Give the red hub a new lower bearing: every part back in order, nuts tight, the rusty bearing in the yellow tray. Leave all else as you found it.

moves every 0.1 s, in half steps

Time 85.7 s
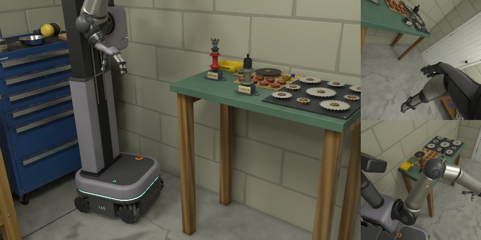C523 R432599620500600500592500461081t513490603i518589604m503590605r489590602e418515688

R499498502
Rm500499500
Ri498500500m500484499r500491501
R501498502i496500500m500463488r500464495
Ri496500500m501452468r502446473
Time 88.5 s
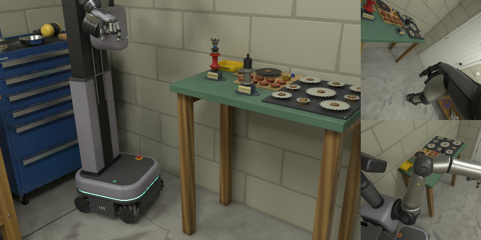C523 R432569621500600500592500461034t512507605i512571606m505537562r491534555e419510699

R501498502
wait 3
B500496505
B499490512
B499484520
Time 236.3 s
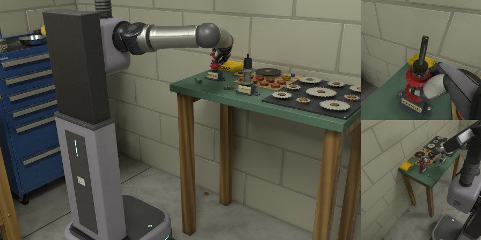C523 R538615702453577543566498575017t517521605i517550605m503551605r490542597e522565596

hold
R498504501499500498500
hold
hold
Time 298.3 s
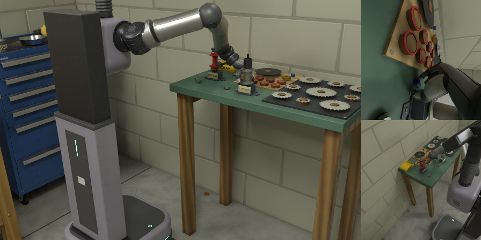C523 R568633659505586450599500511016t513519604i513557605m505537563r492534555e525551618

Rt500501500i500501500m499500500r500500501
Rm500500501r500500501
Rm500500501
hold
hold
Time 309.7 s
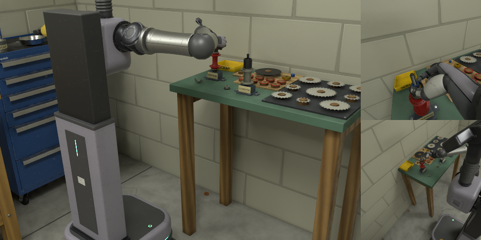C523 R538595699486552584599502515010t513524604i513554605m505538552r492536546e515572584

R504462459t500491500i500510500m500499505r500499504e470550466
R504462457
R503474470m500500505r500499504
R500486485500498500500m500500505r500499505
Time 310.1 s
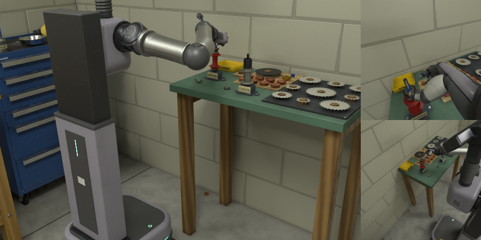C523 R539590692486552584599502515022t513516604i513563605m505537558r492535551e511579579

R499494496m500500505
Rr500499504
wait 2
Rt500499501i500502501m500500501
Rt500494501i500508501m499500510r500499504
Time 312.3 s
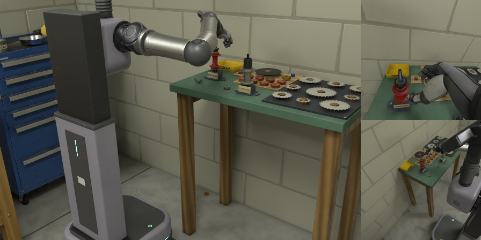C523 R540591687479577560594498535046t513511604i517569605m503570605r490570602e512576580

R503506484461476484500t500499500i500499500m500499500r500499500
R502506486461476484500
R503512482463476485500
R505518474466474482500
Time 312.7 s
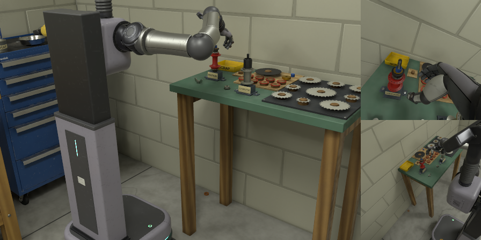C523 R541593683480590538588499548046t513510604i517569605m503569605r490569602e514571583

R508530465468472480500
R509538461469472478500
R510544459471472477500
R510548459471470477500
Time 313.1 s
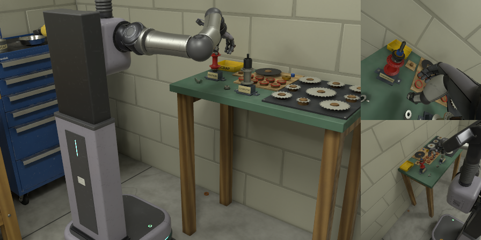C523 R543599676487598518578499562046t513510604i517569605m503569605r490569602e514573581

R510550459471470477500
R509554461473472478500
R509564463480480484500
R509576463488488490500
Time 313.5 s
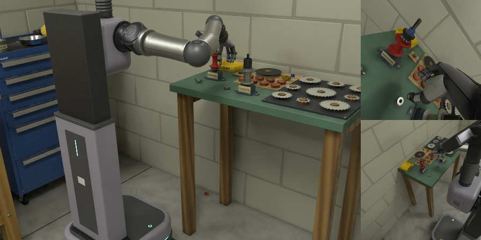C523 R545608669498600502567500574046t513510604i517569605m503569605r490569602e511577579

R509584463
R507590462
R504570472
R503540484
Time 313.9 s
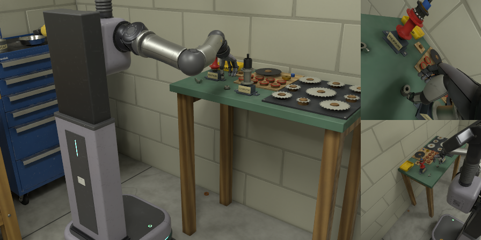C523 R547623662500600500565500576046t513510604i517569605m503569605r490569602e506584574

R501514496
hold
hold
R498500501
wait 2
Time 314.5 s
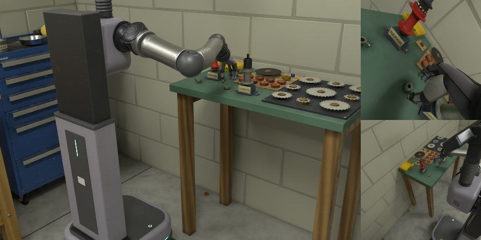C523 R547625662500600500566500576046t513510604i517569605m503569605r490569602e505584574

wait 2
R497520503
R495538503
R495546503
R497538503
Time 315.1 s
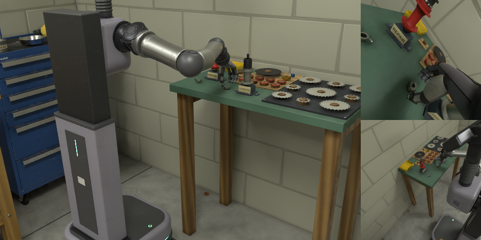C523 R546630662500600500566500575046t513510604i517569605m503569605r490569602e505584574

R498522501
hold
hold
hold
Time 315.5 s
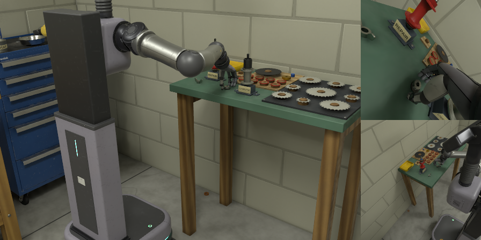C523 R546632662500600500566500575046t513510604i517569605m503569605r490569602e505584574

hold
Rt500505500i500495500m500495500r500495500
hold
Ri500495500m500495500r500495500
Rt500504500i500495500m500495500r500495500
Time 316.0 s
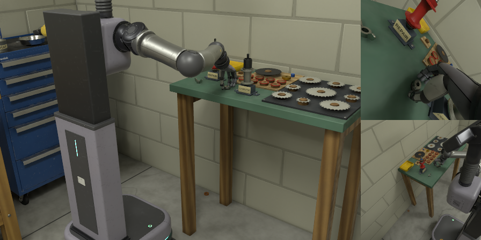C523 R546632662500600500566500575037t513514604i517564605m504564605r490564602e505584574

Rt500504500i500495500m500495500r500495500
Rt500504500i500495500m500495500r500495500
Rt500504500i500495500m500495500r500495500
Rt500504500i500495500m500495500r499495500
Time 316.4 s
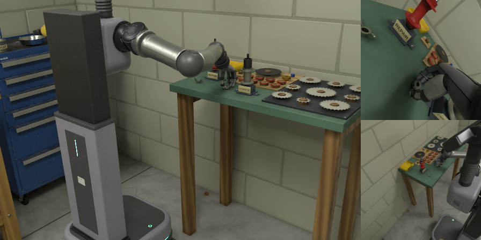C523 R546632662500600500566500575027t513518604i517558605m504558605r490558602e505584574

Rt500504500i500495500m500495500r499495500
Rt500504500i500495500m500495500r500495500
Rt500505500i500495500m500495500r500494500
Rt500502500i500495500m500495500r500494500
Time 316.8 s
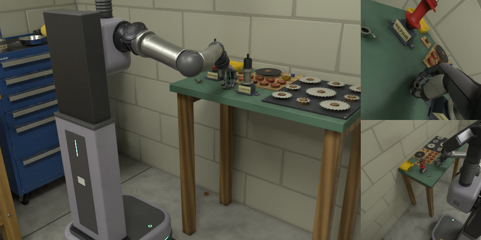C523 R546632662500600500566500575019t513522605i517553605m504554605r489553602e505584574

Rt500503499i500499499m500499499
R499500502t500508498i500497499m500499499
Rt501514496i500495498m500498498
Ri500494498
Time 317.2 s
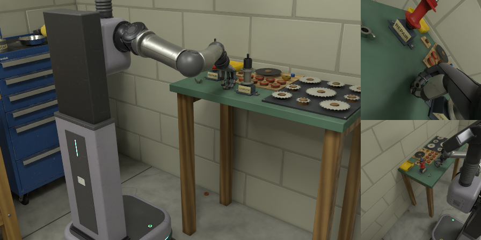C523 R546633662500600500566500576017t513524604i518552605m503553605r489548602e505584574

R499484502t501512497i500492498m500495499r500499500
R499460502m500494498
R498428506t500511497
R495402509
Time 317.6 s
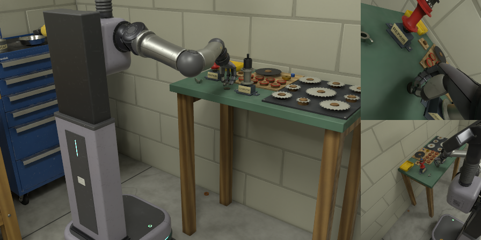C523 R546627662500600500566500575015t513524604i518551605m503553605r489547602e505584574

R494384513
R494376515
R495372515
R495372515
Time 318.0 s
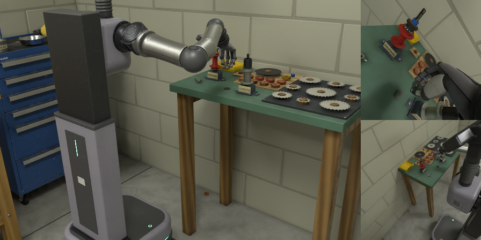C523 R546607664500600500566500575015t513524604i518551605m503553605r489547602e509580577

R494374521
R490376533
R484392554
R479414579
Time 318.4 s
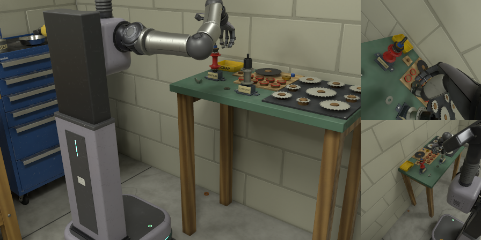C523 R545589668500600500566500576015t513524604i518551605m503553605r489547602e514570583

R474442601
R470466616
R468486622
R469498620
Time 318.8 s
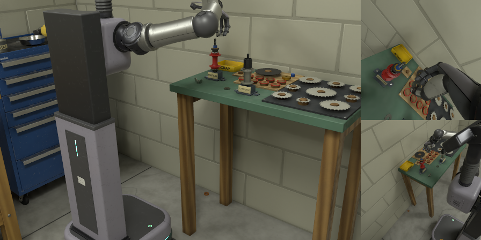C523 R540579687500600499566501575015t513524604i518551605m503553605r489547602e520553596

R472512600
R478526573
R487530544
R494522521
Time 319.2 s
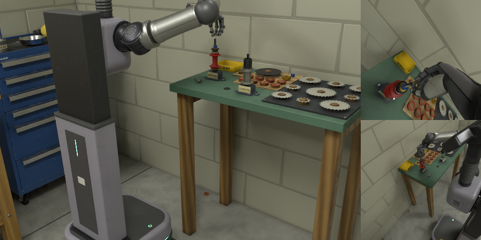C523 R537583701500600499566501575015t513524604i518551605m503553605r489547602e521546608

hold
R498502501
hold
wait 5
R498502499
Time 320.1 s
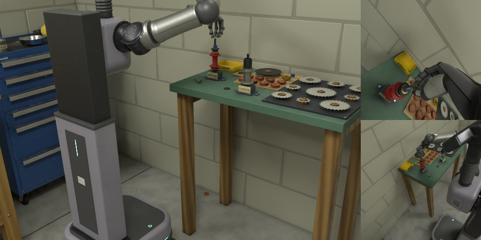C523 R537584702500600500566500575015t513524604i518551605m503553605r489547602e521546609

R498504499
R498508499
R498508501
R498510501
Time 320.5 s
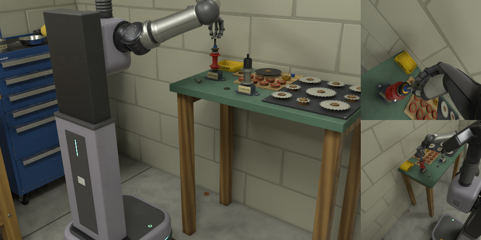C523 R537585702500600500566500575015t513524604i518551605m503553605r489547602e522546608

R498510501
R498512501
R498512501
R498512501
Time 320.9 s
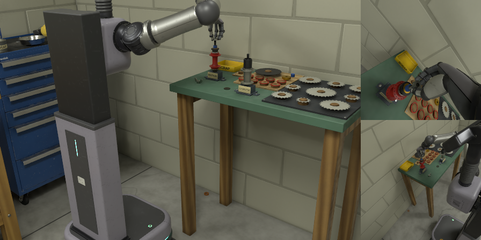C523 R537587702500600500566500575015t513524604i518551605m503553605r489547602e522547608

R498512501
R496512501
R498514499
R498514499
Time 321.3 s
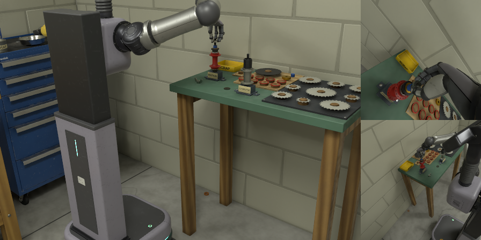C523 R537590702500600500566500575015t513524604i518551605m503553605r489547602e522548608

R498514501
R498512501i499493497m501494498
hold
hold
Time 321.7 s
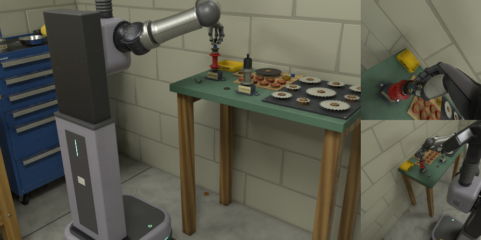C523 R537592702500600500566500575015t513524604i518551605m503553605r489547602e522548608

hold
Rt500508498i499495499m501495498
Rt500507498i499496499
Rm500496499
Rt500503499i500498499m500498499
R496498499500502500500t500501500i501500500m499500500
Rt500499500i501502500m500502500r500502500
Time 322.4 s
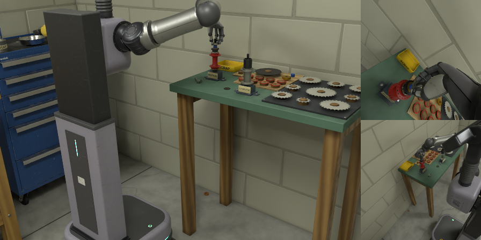C523 R537592702500600500566500575018t513523604i518552605m503554606r489547602e522548608

R498498499500500500500t500497500i500503500m500503500r500504500
R498502499t500496500i500504500m500504500r500505500
R501506496t500492500i500509500m500509500r500512500
R518506501t500495500i500509500
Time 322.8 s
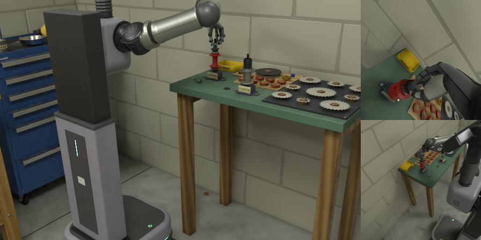C523 R537592702500600500566500575026t513519604i518556605m503558606r489553602e522548608

R539504509m500505499r500511500
R528502525t500499500
R494500542
R453500540
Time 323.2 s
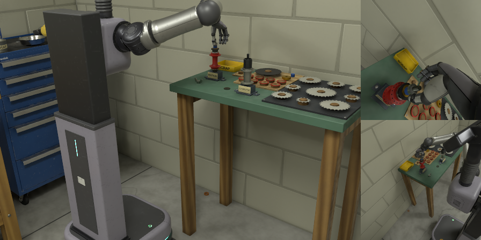C523 R541593704500600500566501575042t509509604i518563605m503563605r489564602e523548611

R420500531t504508500
R418498503t506511500e497492497
R434498468t502504500e498510470
R475498445
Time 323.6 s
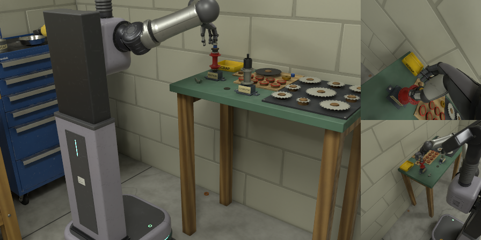C523 R528593705500600500566500575034t513517604i518563605m503563605r489564602e522546612

R512498437t500499500
R544500444
R565502444498502499500r499490499
R574502476r499486499
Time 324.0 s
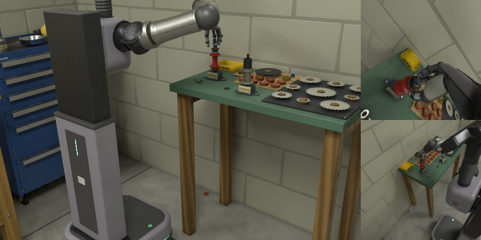C523 R533593699500600500565500576040t513516604i518564605m505572606r490568603e522551603

R570500523m498489499r499493499
R538500561i498492500m500495500r499499500
R496500578i499497500m500499500r500502500
R449500560i500499500
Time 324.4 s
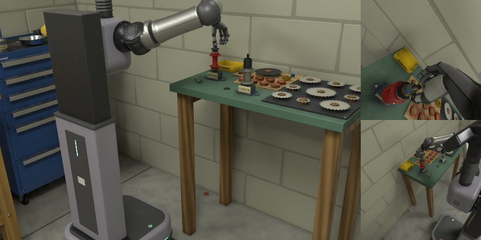C523 R541593703500600499566501575038t508512604i518563606m503562605r489562602e522547611

R418498532e498484529
R416498502t509510501i500501500
R434500470t503505500
R474498446t501501500
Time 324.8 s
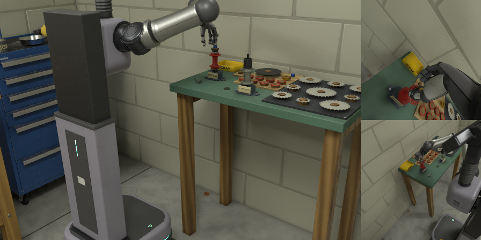C523 R528593705500600500566500575034t513516605i518563605m503563605r490564602e522546613

R514498437
R544498442r499499500
R566502445r497492499
R574502476r497486499
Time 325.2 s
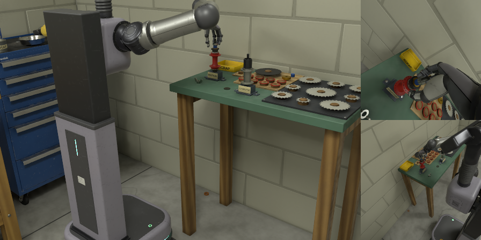C523 R533593699500600500564500576040t513516605i518564606m505572606r490568602e521550603

R570500523m498490499
R538500561i498493499r500499500e511474570
R494500577m500499500
R449500560i500499500
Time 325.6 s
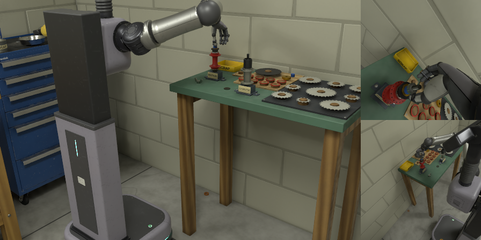C523 R541594703500600499566501575039t508512604i517563605m503563605r489562602e522548611

R418498532r500501500
R416498500t508510500
R436500469t503504500
R476498447t500501500
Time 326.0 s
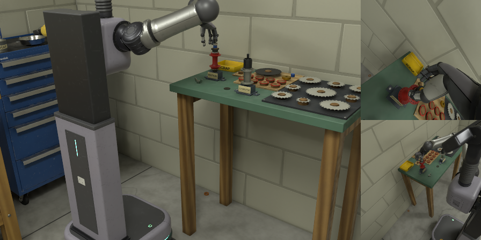C523 R528594705500600500566500575035t513516604i518563605m503563605r489563602e522545612

R514498439
R544500442
R565500442r499492500
R572502473r499487499
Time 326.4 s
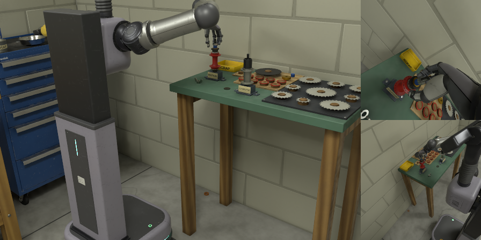C523 R535593698500600500565499576042t513515604i519569606m504570606r490565602e521550603

R570500523m498490498r499494500e510496538
R538500561i498492499r499499500e511476570
R495500580i500498500m500499500
R449500560r500502500
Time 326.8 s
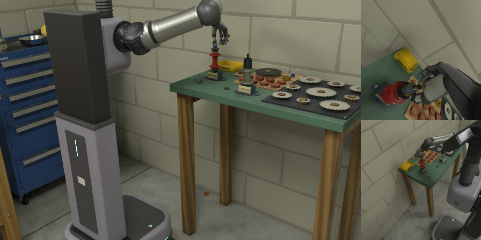C523 R541594705500600499566501575042t505509604i518563605m503563605r489563602e522547611

R418498532
R416498500t510510500
R434500470t504505500
R474498446t501501500
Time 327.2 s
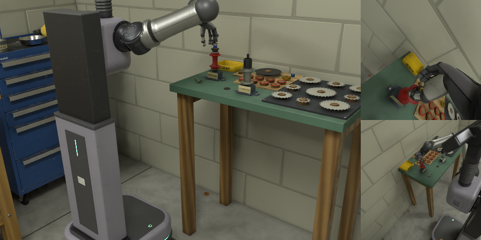C523 R528594705500600500566500575034t513516604i518563606m503563605r489564602e522545613

R514498439
R544498442
R566500445r498491499
R574502474r499487499e503522484
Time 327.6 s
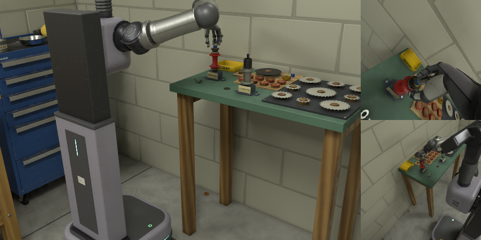C523 R535593698500600500565500576041t513516604i520568606m504570606r490565602e521549603

R570500523m498490498r499493499e509494540
R538500561i498493499r500499500
R494500577m500499500r500501500
R449500560i499500500r500502501
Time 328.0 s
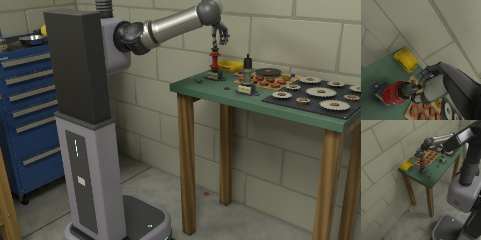C523 R541594703500600499566501575039t508511604i518562605m503562605r490562602e522547611

R418498532i500501500m500501500
R416498500t509510500r500501500
R434498470t503505500
R474498446t500501500
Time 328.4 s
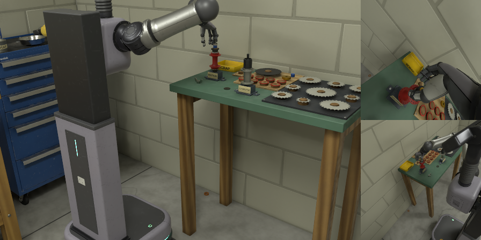C523 R528594705500600500566500575035t513516604i518563605m503563605r490564602e522544613

R514498439
R544500442
R566502445r498492500
R574502474m499497500r498486499e503522488
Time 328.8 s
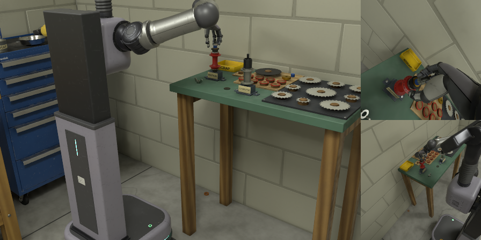C523 R535593698500600500565500576042t513516604i520569606m504570606r490566602e521549603

R570500523m498489499r499493499e509494540
R538500561i498493500m499495500r499499500
R493500579m500499500
R449500560i500499500
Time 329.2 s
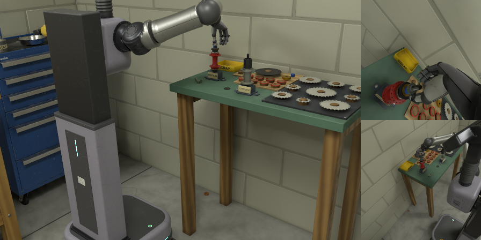C523 R540594705500600499566501575042t505508604i518563605m503562605r489563602e522547611

R419498533t505504500m500501500r500501500
R425498515t510510501
Rt504505500
Rt501501500
